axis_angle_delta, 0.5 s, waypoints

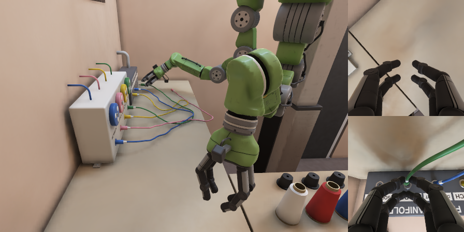R 596 -450 66, 81 -1 -58, 2 100 0, 3, tips 18 -7 147, 18 12 147, -18 6 146, -18 -5 146. L 381 543 137, 16 20 -97, 73 -68 -1, 24, tips 18 20 146, 18 -20 147, -18 -20 147, -18 20 146. Base. Camera 505 818 474, -8 -88 -47, -100 8 2

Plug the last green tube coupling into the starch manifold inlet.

right position: 1.0 0.3 0.0; rotation: 0.04 -0.07 1.00 4.1; gripper: 0.0; thumb: 0.0 1.2 -0.6; index: 0.0 -1.8 -0.8; middle: 0.0 -1.4 -0.7; ring: 0.0 1.4 -0.7
left position: 0.0 0.0 0.0; rotation: 0.71 -0.70 -0.04 0.4; gripper: 2.4; thumb: 0.0 0.0 0.0; index: 0.0 0.0 0.0; middle: 0.0 0.0 0.0; ring: 0.0 0.1 0.0
base: 0.0 0.0 0.0
